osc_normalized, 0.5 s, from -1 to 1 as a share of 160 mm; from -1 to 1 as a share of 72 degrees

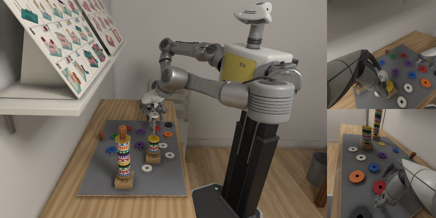R 427 -250 902, -19 29 -94, 89 45 -4, 41, tips 13 12 129, 16 90 131, 7 47 80, -11 44 71. L 555 7 1125, -29 -23 -93, -84 53 13, 25, tips 15 -21 123, 17 -76 123, 7 -48 71, -11 -45 63. Base. Camera 882 816 1569, -38 -82 -44, -92 40 5

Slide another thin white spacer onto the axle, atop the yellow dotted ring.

[0.000, 0.000, 0.000, 0.000, 0.000, 0.000, 0.21, 0.000, 0.000, 0.000, 0.000, 0.000, 0.000, 0.000, 0.000, 0.000, 0.000, 0.000, 0.000, -0.028, -0.045, -0.083, 0.008, 0.015, 0.001, 0.81, 0.000, 0.000, 0.000, 0.000, 0.000, 0.000, 0.000, 0.000, 0.000, 0.000, 0.000, 0.000, 0.000, 0.000, 0.000]
